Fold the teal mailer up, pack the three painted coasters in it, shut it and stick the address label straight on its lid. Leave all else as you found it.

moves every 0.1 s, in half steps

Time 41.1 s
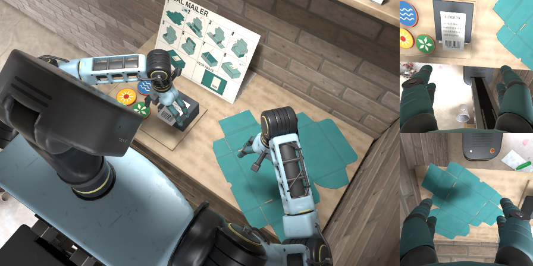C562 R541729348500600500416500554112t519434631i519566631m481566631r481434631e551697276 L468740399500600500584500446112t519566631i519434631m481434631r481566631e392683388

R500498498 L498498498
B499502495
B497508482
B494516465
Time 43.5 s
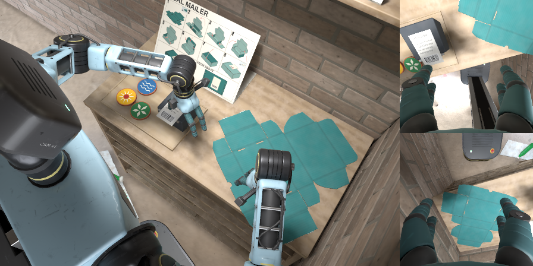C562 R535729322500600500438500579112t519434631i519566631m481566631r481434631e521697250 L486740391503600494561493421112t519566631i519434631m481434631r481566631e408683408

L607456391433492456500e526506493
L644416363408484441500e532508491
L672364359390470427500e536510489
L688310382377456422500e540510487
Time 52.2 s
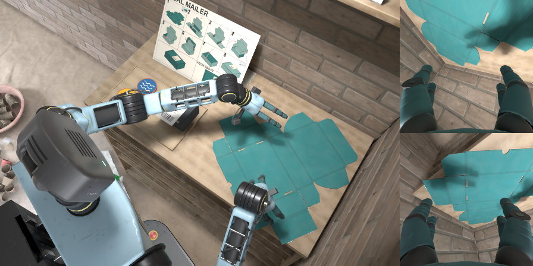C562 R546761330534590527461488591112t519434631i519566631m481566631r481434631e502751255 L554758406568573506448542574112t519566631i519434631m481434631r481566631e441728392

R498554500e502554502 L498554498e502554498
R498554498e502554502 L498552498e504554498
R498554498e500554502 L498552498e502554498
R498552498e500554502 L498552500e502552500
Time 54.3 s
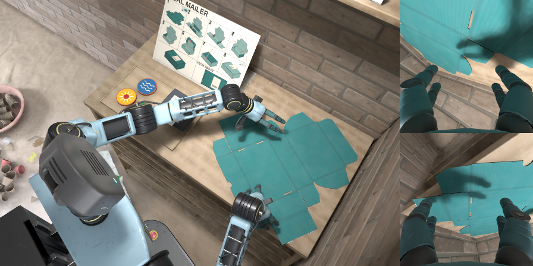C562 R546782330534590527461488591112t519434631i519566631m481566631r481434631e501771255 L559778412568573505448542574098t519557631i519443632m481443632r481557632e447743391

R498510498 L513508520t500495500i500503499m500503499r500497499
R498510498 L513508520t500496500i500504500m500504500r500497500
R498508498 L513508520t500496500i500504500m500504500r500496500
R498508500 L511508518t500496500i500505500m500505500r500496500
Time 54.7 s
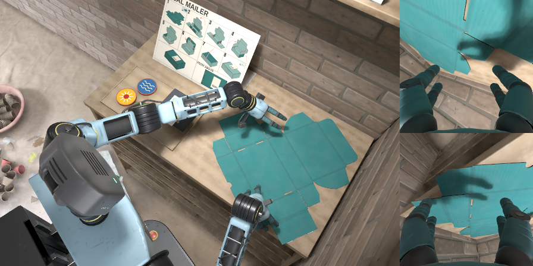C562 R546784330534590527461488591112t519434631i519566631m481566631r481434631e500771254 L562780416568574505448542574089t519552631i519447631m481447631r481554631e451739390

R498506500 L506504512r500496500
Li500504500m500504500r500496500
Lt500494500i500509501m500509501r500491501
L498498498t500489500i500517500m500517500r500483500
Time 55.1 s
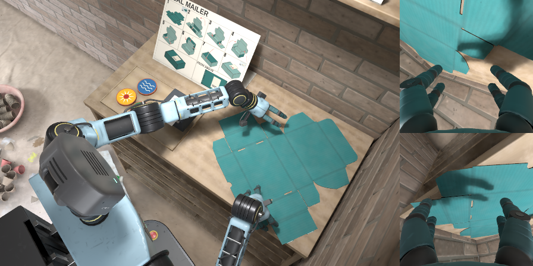C562 R546785330534590527461488591112t519434631i519566631m481566631r481434631e500771253 L563781418568574505448542574080t519548631i519452631m481452631r481548632e453737389

Lt500498500i500503500m500503500r500497500
Lt500504500i500495499m500495499r500504499
hold
hold
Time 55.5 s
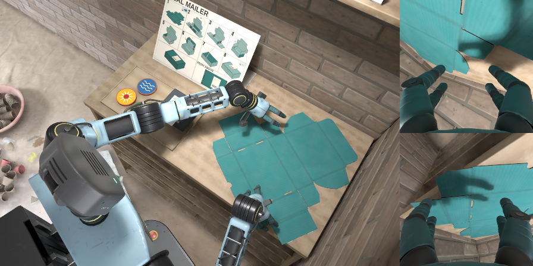C562 R546785330534590527461488591112t519434631i519566631m481566631r481434631e500771253 L563781418568573505448542574076t519547631i519455631m481455631r481545631e453737389

hold
R498520500 L498520500
R498540500 L498540500
R498548498 L496548498
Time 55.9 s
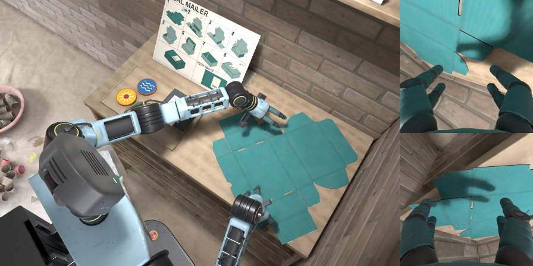C562 R546787330534590527461488591112t519434631i519566631m481566631r481434631e499771252 L563784418568573505448542574079t519548631i519452631m481452631r481547631e454737388

R498542498 L496540496
R496526502 L492524490
R494512508 L487512484
R492502512 L483504481
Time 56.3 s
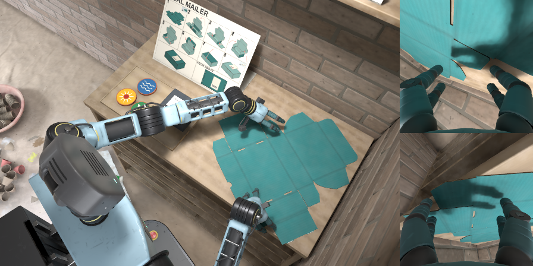C562 R546793330534590527461488591112t519434631i519566631m481566631r481434631e498772251 L562788417568573506448542575079t518547631i519452631m481452631r481548631e454739387

R492500512 L481504477
R494502498500496500500 L467504475498494500500
R495504484500490500500 L451502470496490498500
R497504472500486500500 L437502468492488496500t501502499
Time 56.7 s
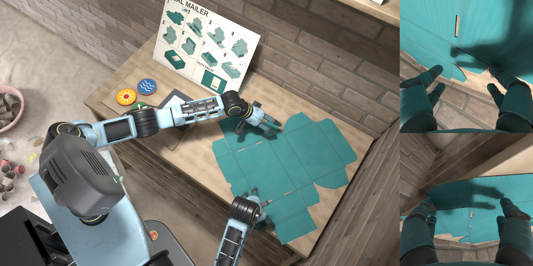C562 R545793331534590527460488591112t519434631i519566631m481566631r481434631e498772250 L558789413568573507446542573078t518547631i519452631m481452631r481548631e447746389

R497504468500484498500 L431500466486490494500
R497504468500482500500 L431500468482492497500
R497504468500482500500t500502501 L433498468478494497500t502502500
R497502468500482500500 L433500466476498499500
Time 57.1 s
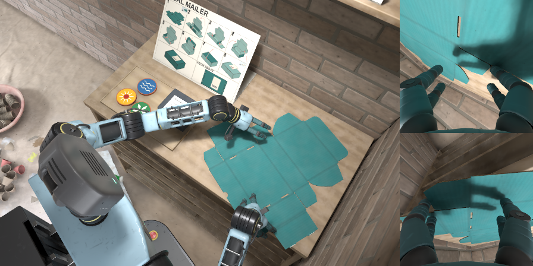C562 R544794326531590530451488586112t519432630i519566631m481566631r481434631e497771243 L547788408569572505444549567080t518548630i519452631m481452631r481548631e434754391

R497500468500482500500t500503501 L433500464476498499500
R497500468500480500500t500503501 L433502464476500499500
R497500468500480500500 L435502464476500499500
R499500468500480500500t500503501 L437502464476500499500
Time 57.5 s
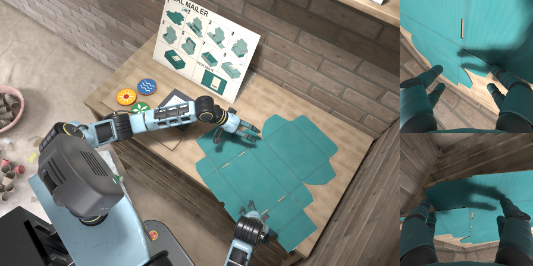C562 R544794320528590534441488580112t519433631i519566631m481566631r481434631e497769236 L537787402570572497444557560080t519548631i519452631m481452631r481548631e423759392

R499500468500480500500 L437502462478500497500
R499500468500480500500e497486464 L437502460478498495500
R497498468500478500500t500503501e495484464 L437502460480498495500t501501501
R495500468500478500500 L437502458480498495500t500502501
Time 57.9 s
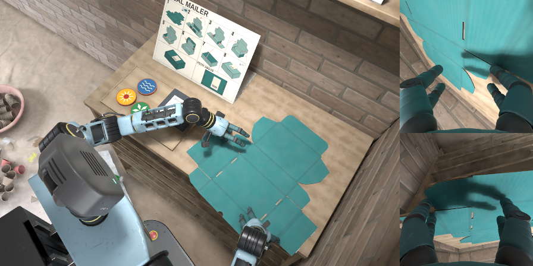C562 R544794315524590537432488573112t519434631i519566631m481566631r481434631e497766229 L526787397571570489444565552079t519548631i519452631m481452631r481548631e413762392

R497500468500478500500 L437502458482498495500
R497500468500478500500 L439502456484494497500
R497498472500480500500t500502501 L443502458490492496500
R497498480500486500500 L459502467494492498500t501503499
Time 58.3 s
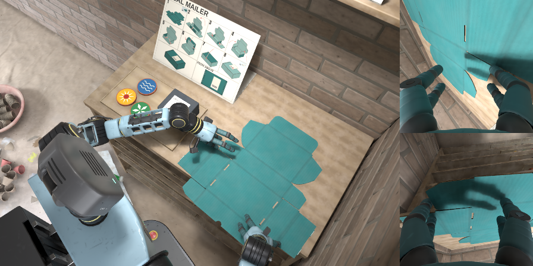C562 R543794310519590540423488563112t519435631i519566631m481566631r481434631e496762223 L517787390573567486445570545079t518547632i519452631m481452631r481548631e401764390

R498498490500492500500
Lt501503499
hold
R498500500t500501501 L496502498t501504499
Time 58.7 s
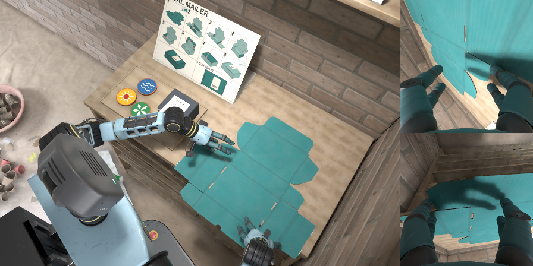C562 R543794309517590540421488561112t519435631i519566631m481566631r481434631e497761222 L514787388574566487444571543079t519547631i519452631m481452631r481548631e399764389

hold
R502500502500498500500t499500500 L496502496498498500500
R512500506500494500500 L494502496498494500500t500504500
R516498505500492500500 L492502496500492500500
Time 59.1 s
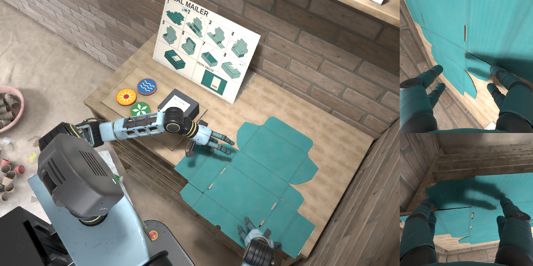C562 R544794309517590541421488560112t518435632i519566631m481566631r481434631e497761222 L514787388574566487444571542080t519548631i519452631m481452631r481548631e398764388

L494502496500494500500
Rt501499500
R500498500 L496502498
hold
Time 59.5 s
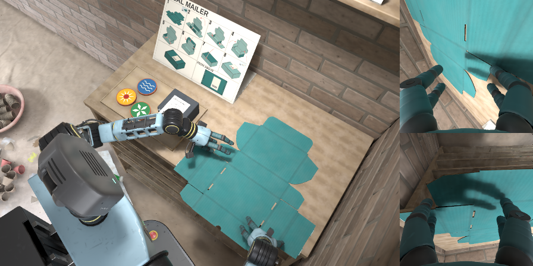C562 R546794309516590541419488558112t519434632i519566631m481566631r481434631e499761222 L513787388574566489443571541079t519547631i519452631m481452631r481548631e398765388

hold
Lt500505499
hold
R498500502
hold
hold
Lt501506500
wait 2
R500488498 L496490500
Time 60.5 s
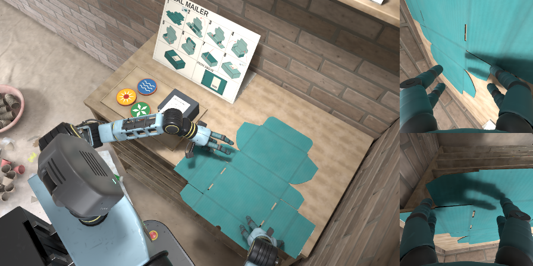C562 R546794310516590541419488558112t519434632i519566631m481566631r481434631e499761223 L513787388574566489442571541079t519548631i519452631m481452631r481548631e398765388

R500476494 L494478504
R496468488500504500500 L497470516500504500500
R489468480500508500500 L501468528500508500500t500499499
R487478482500508500500 L503478526500508500500t499496500
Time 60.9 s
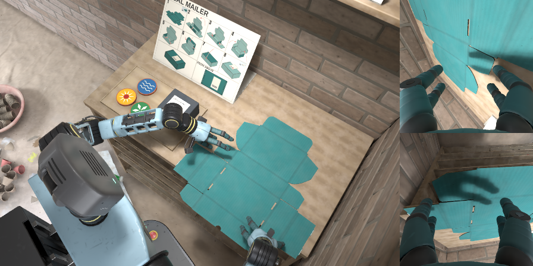C562 R545789308517590541421488560112t519434632i519566631m481566631r481434631e499760222 L513782391574567487443571542083t519552631i519452631m481452631r481548631e398763390

L503486516
hold
hold
Lt500499500
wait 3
L498502500
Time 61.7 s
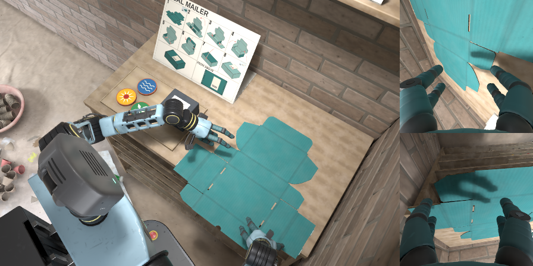C562 R544789307517590540422488561112t519434632i519566631m481566631r481434631e498760220 L514781392573567486444571543080t518548631i519452631m481452631r481548631e399762392

hold
hold
hold
hold
R498512500 L498512500
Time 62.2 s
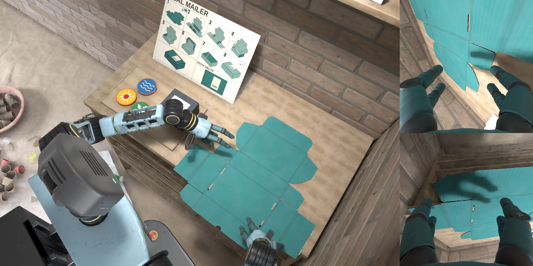C562 R544789307517590540421488561112t519434632i519566631m481566631r481434631e498760220 L514782392573567486444571543080t518548631i519452631m481452631r481548631e399762392

R498526500 L498526500
R498532500 L498532498
R496530500 L498530496
R494520502 L496520490
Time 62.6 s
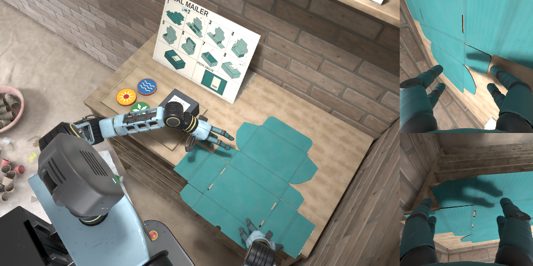C562 R544793307517590540422488561112t519434632i519566631m481566631r481434631e497760220 L514786392573567486444571543080t518548631i519452631m481452631r481548631e398763390

R490510504 L497510482
R488502506 L497504476
R488500508e496510510 L499504474
R500498510500498500500 L499504482500498500500t501503500
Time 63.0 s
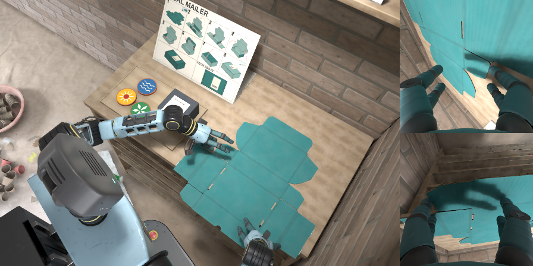C562 R543794308517590540421488561112t519434632i519566631m481566631r481434631e496761221 L513787389573567487444570543077t518545631i519452631m481452631r481548631e398764389

R510498510500496500500 L500502490500496500500t501504500
R512498508 Lt501505500
R508498504500496500500 L500502496498496498500
Lt501505500
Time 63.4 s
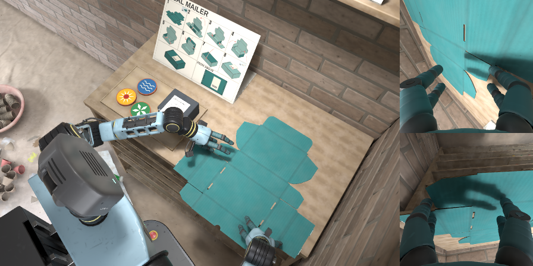C562 R544794310517590541420488559112t519434632i519566631m481566631r481434631e498762222 L513787388573567488443570543078t518546631i519452631m481452631r481548631e398764389

Lt501505500
Lt502506500
R498500500
R500500500
R506500502500498500500 L500506496498498500500t501506499
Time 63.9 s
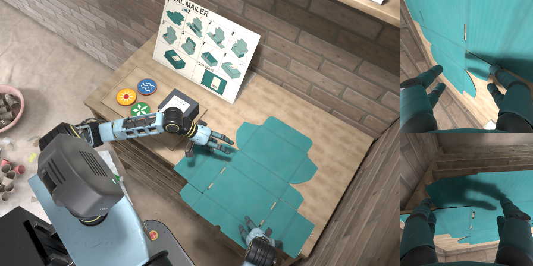C562 R544794310516590541420488559112t519434632i519566631m481566631r481434631e498762223 L513787388574566488443571542078t519547632i519452631m481452631r481548631e398765388

R510500504500496500500 L500506496498496500500
R512500504 L500506496498494500500
R512498504500496500500 Lt501507499
hold
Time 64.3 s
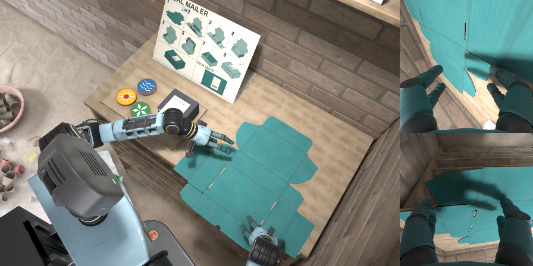C562 R547794310515590541419488557112t519434632i519566631m481566631r481434631e500762223 L513787388574567490442571541079t519547631i519452631m481452631r481548631e398765388

hold
hold
hold
R500486498 L496494496
R500474494 L494480500t501507499
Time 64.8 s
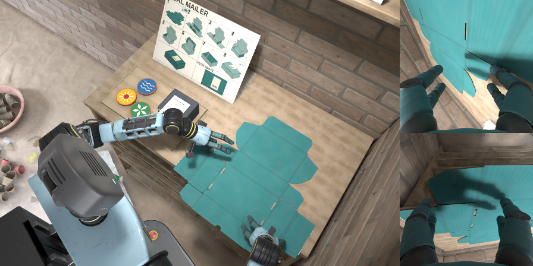C562 R547793310515590541418488557112t519434632i519566631m481566631r481434631e501761224 L513786388574567490442571540081t519549631i519452631m481452631r481548631e398765388

R490466486500506500500 L497470516500506500500t501507499
R477468479500512500500 L499468530500512498500
R475478481 L499476528t499497500
R484488489 Lt499494501
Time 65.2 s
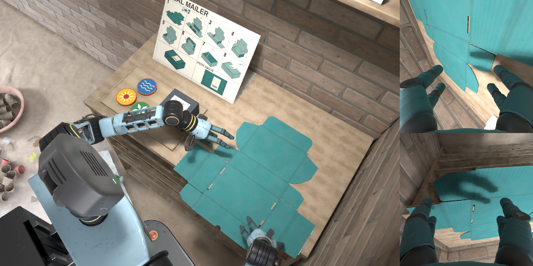C562 R544789307517590540421488561112t519434632i519566631m481566631r481434631e499760221 L513782392574566486444571543084t519553630i519452631m481452631r481548631e399763391

R492496494500502500500 L498494506500502500500
R498498498
hold
hold
R498514500 L498512500
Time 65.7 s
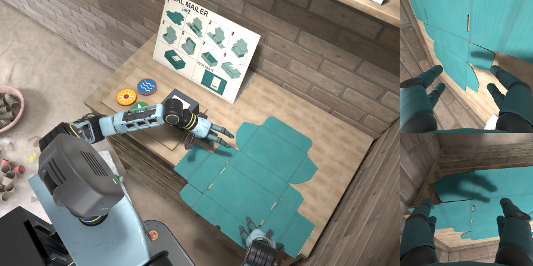C562 R544788307517590540422488561112t519434632i519566631m481566631r481434631e499760221 L513782392573566486444571543080t519548631i519452631m481452631r481548631e399762392

R498526500 L498526498
R498534498 L498534498
R498530498 L498530498
R494520500 L498520492
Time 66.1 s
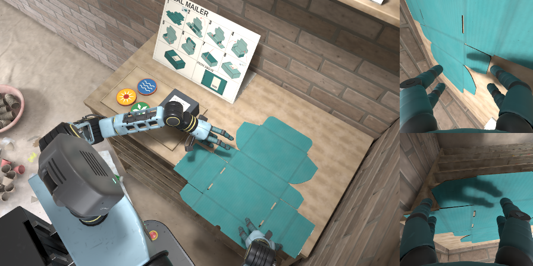C562 R544793307517590540422488561112t519434632i519566631m481566631r481434631e497760220 L513786392573566486444571543080t519548631i519452631m481452631r481548631e398763391

R492510504e490508508 L497510482
R488504508e492508510 L497506474
R490500510 L499504474
R500500510500498500500 L499504480500496500500t501504499
